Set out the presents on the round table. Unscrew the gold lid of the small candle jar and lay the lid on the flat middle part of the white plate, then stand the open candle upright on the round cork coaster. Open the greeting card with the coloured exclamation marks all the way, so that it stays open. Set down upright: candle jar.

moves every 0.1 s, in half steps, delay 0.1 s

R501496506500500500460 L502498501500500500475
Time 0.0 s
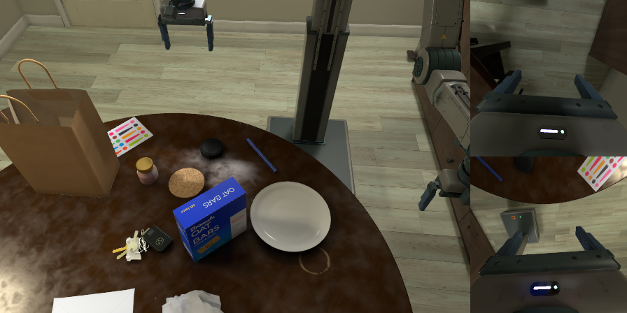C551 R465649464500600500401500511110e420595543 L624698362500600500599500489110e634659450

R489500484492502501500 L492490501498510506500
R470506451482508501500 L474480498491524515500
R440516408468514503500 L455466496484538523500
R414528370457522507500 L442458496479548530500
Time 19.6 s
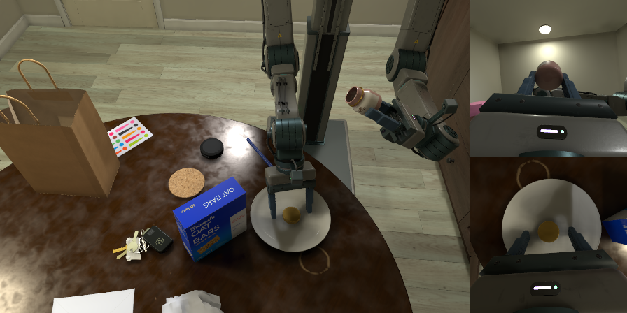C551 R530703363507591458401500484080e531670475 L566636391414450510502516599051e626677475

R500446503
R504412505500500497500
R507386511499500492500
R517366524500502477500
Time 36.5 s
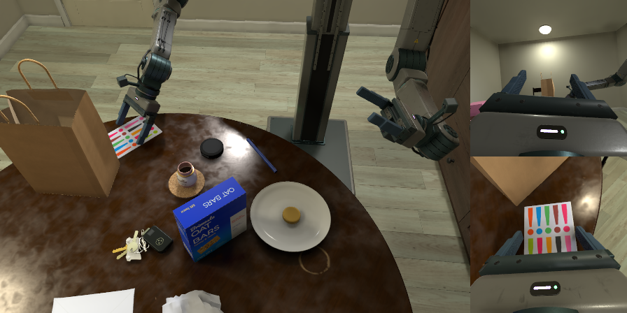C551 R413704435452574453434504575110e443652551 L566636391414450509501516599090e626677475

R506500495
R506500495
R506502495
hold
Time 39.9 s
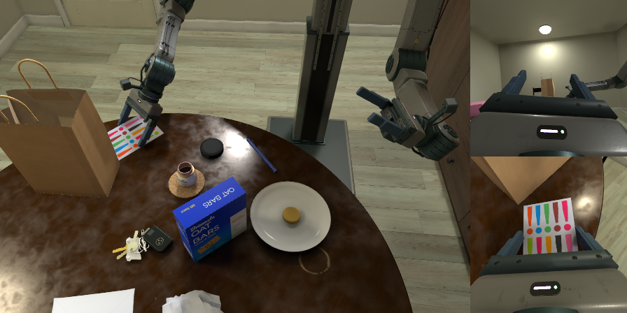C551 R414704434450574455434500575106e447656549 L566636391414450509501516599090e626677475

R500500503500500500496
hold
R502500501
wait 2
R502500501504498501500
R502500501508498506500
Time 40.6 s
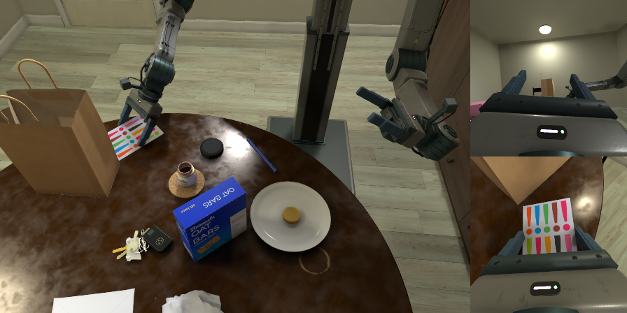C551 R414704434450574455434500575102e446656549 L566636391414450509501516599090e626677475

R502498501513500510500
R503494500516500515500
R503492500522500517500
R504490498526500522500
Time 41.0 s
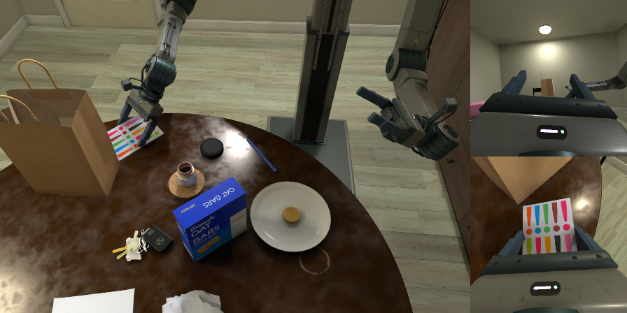C551 R414703434447574458434494575102e448658547 L566636391414450509501516599090e626677475

R504488498530500526500
R505486496533500529500
R505484496535500530500
R506486495535500530500
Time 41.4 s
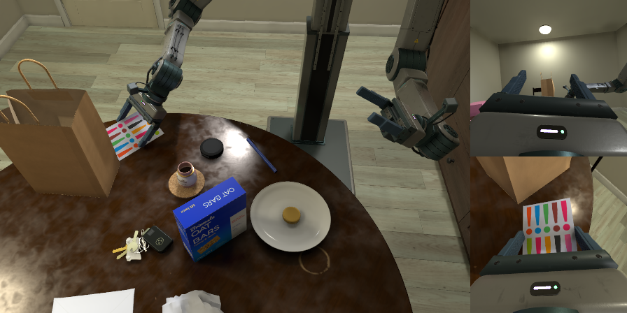C551 R415701433438571469436475572102e454665541 L566636391414450509501516599090e626677475

R506486495535500530500
R508486493535500530500
R508488493535500530497
R508488493535502530496
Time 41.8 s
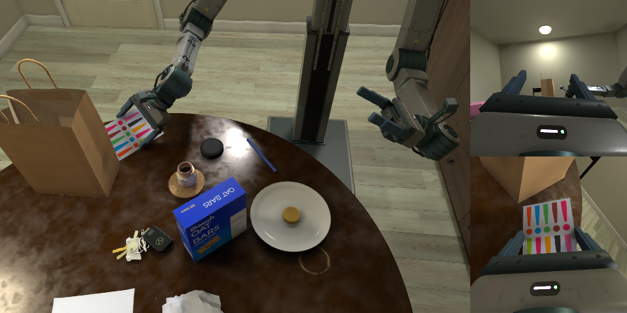C551 R416697432426565481441453566102e463672532 L566636391414450509501516599090e626677475

R509490492535502530500
R509490492535500530500
R510492490537500531500
R513492490537500531500
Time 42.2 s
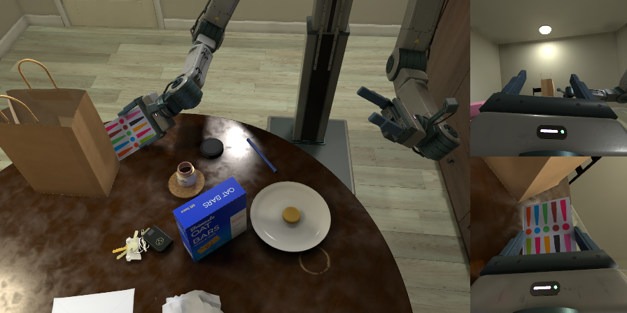C551 R418695430416554493451432555098e474677523 L566636391414450509501516599090e626677475

R513494490538500532500
R514494488537500531500
R511498493526500522500
hold
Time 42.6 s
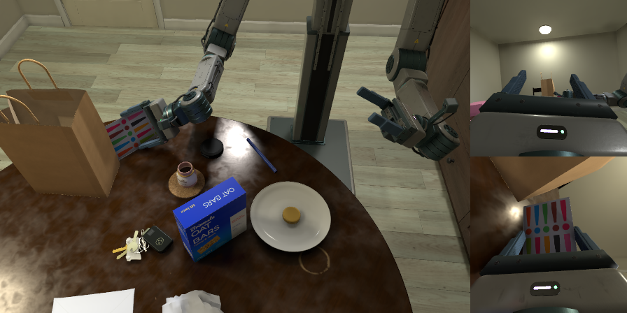C551 R419693428408539502465415540098e483681516 L566636391414450509501516599090e626677475

hold
hold
hold
hold
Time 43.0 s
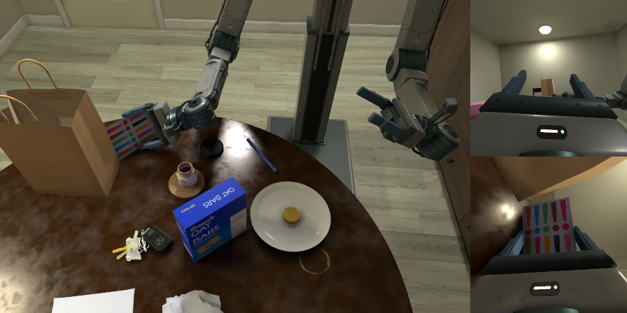C551 R420692427406534504470411535098e486681514 L566636391414450509501516599090e626677475

R504498498490502490500
R509492492477502477500
R517484485463500463500
R522478479450500453500
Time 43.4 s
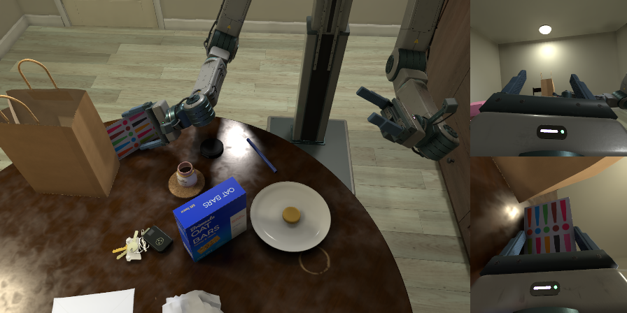C551 R421692427408540502464416541098e485681514 L566636391414450509501516599090e626677475

R523472477439500445500
R523466477433500440500
R520460480429500435500
R519458485432498437500
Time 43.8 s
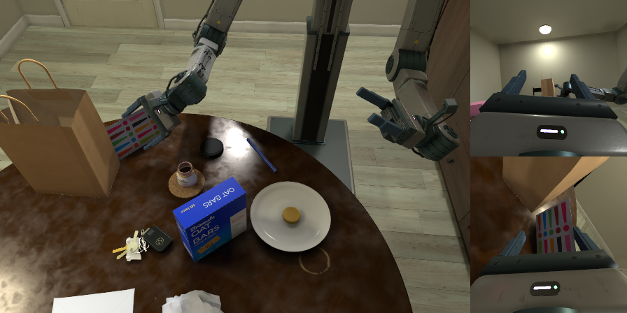C551 R424688422424563484443448564098e475677518 L566636391414450509501516599090e626677475

R516466489450500453500
R511480496472500473500
hold
hold
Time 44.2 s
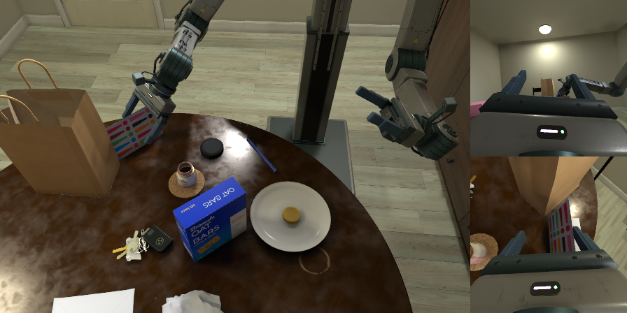C551 R426684421441573466435482574098e460669526 L565636392414450509501516599090e626677475

R503496500
hold
hold
hold
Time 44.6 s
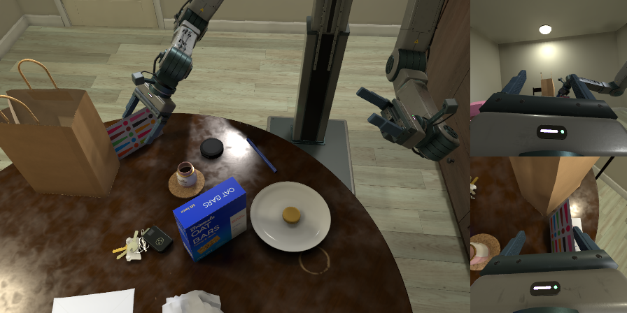C551 R426683420441573465435483574098e459668527 L566636391414450509501516599090e626677475

R499496504
hold
hold
hold
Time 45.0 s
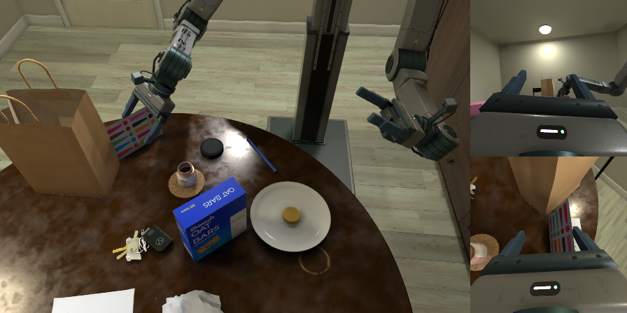C551 R426683421441573465435482574098e458668527 L566636391414450509501516599090e626677475

hold
R503496502500500500460
R503496502500500500460
R503496502500500500460
R502496501500500500460
R502498501500500500460
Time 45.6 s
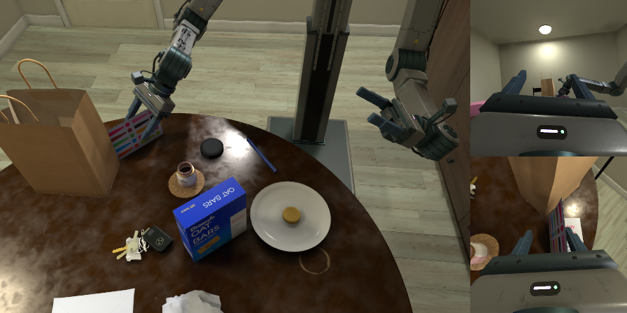C551 R426683421441573465435483574058e458668527 L566636391414450509501516599090e626677475

R502498501500500500468
hold
hold
hold
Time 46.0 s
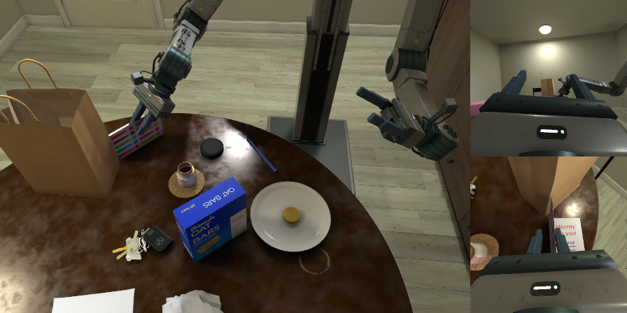C551 R426684421441573465435483574026e458668527 L566636391414450509501516599090e626677475

hold
R504494501
R507494498
R516498489
R530510475
R540522462
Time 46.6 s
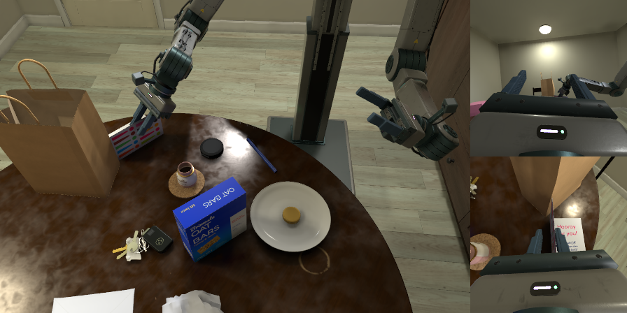C551 R427684420441573465435483574026e459668526 L565636391414450509501516599090e626677475

R546530454
R544534456
R541536461
R536538467
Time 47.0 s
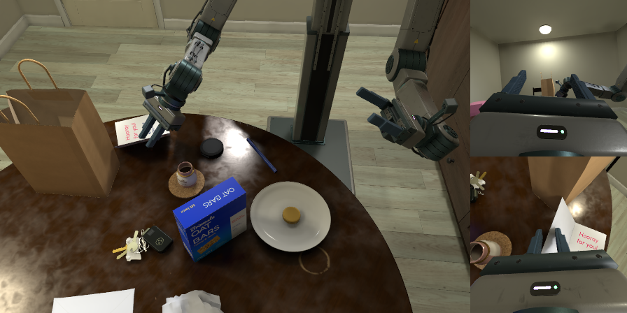C551 R433689412442573466435482574026e470674519 L566636391414450509501516599090e626677475

R529540472
R526540477
R520538480
R518534484495500496500
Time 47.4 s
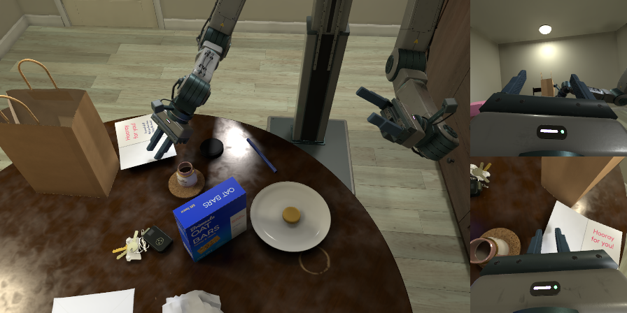C551 R438696407441573466435482574026e478678514 L566636391414450509501516599090e626677475

R521528483487500490500
R519522485481500485500
R517518488479498481500
R511512493481498482500
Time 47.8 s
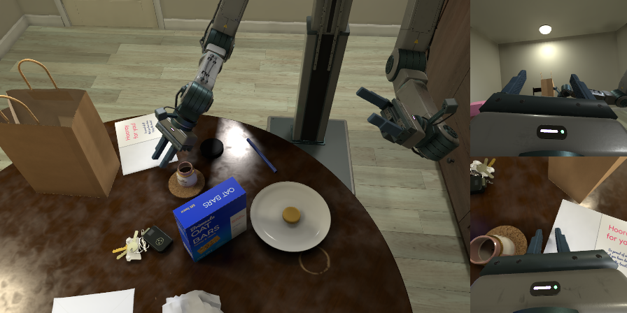C551 R441701404445574461434491575026e481679514 L566636391414450509501516599090e626677475

hold
R503500500494500495500
hold
hold
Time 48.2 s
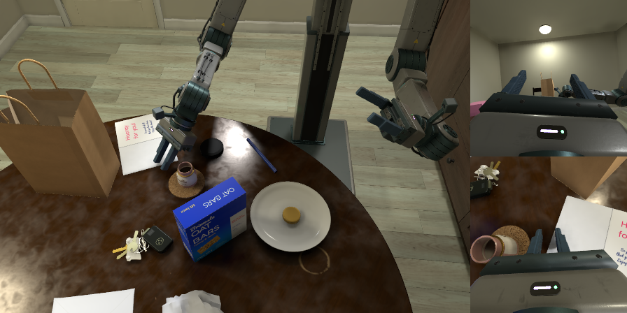C551 R441703403450574455433500575026e479679516 L565636391414450509501516599090e626677475

hold
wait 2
R504498501
hold
hold
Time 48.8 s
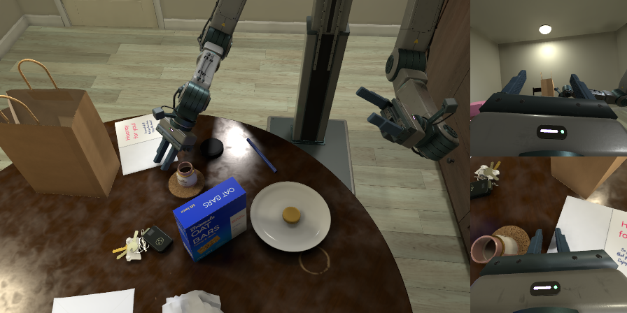C551 R442703403450574455433500575026e479679516 L566636391414450509501516599090e626677475

R502496501
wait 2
R503468502500500500540
R506438505500500500540
R519404518500500500540
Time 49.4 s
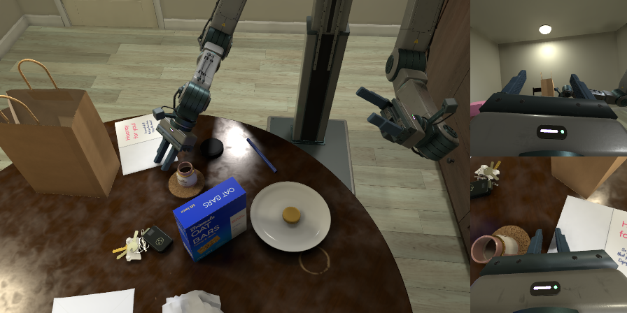C551 R442702403450574455433500575026e480679516 L566636391414450509501516599090e626677475

R535386533500500500535
R552378548
R560380557
R557396554
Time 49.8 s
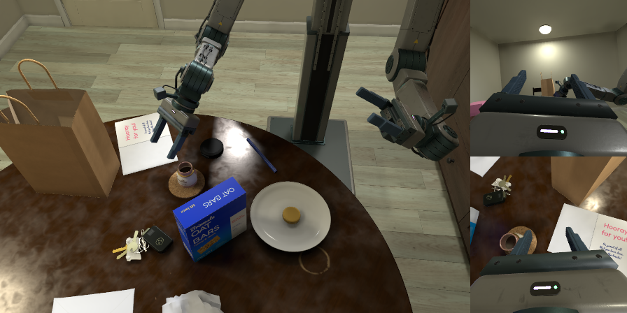C551 R446686407450574455433500574070e476678516 L565636391414450509501516599090e626677475

R548416545
R531446529
hold
hold
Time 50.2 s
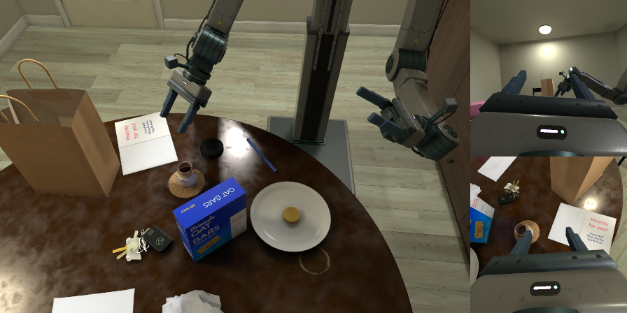C551 R454671414450574455433500574070e476677516 L566636391414450509501516599090e626677475

R503496502
hold
hold
hold
R484510511500506500500
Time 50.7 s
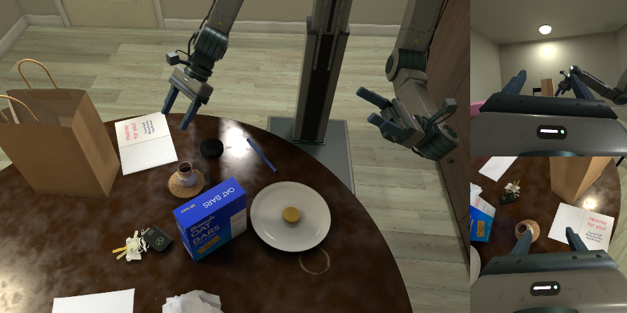C551 R455670415450574455433500575070e476677516 L566636391414450509501516599090e626677475

R464526520500512500500
R437548532500522500500
R420562541500526500500
R409570545500530500500
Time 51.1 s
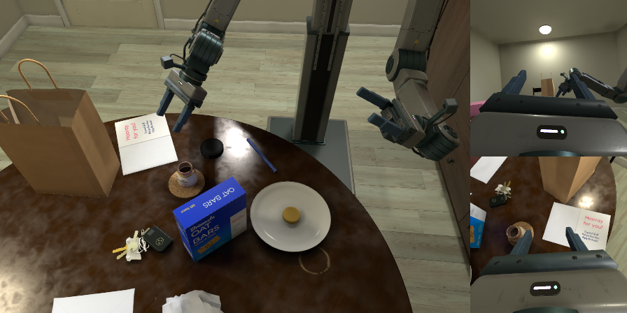C551 R448675418447575459439500579070e473676519 L566636391414450509501516599090e626677475

R405574547500532500500
R406574546499532502500
R412572545499530502500
R432572536499524502500
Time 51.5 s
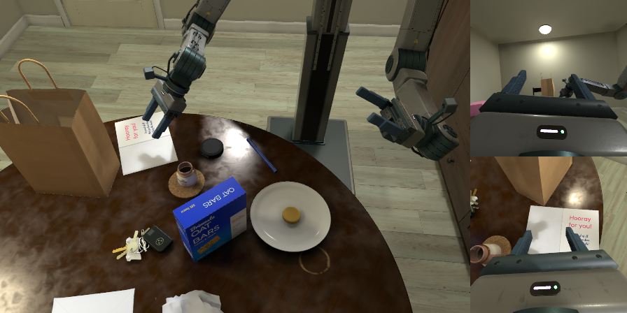C551 R433688425441574469454500589070e465673528 L565636391414450509501516599090e626677475

R455570526500516500500
R479562514
R494550508
R500538503
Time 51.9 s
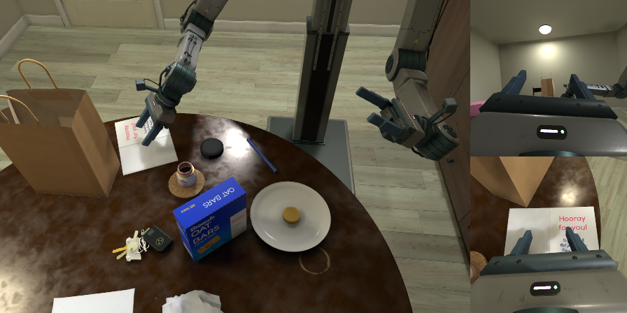C551 R425700429438574475462500593070e463672532 L565636391414450509501516599090e626677475

R503528502
R502516501500496500500
R500506500500490500500
R497502498500484500500
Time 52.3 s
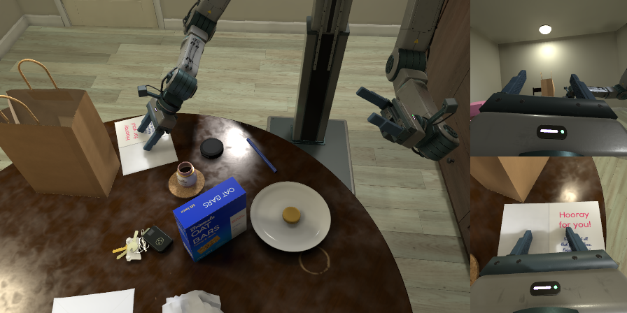C551 R425704429438574474462500592070e465673533 L566636391414450509501516599090e626677475

R494502498500478500500
R492502497500476500500
R492502497500474500500
R492502497500472500500
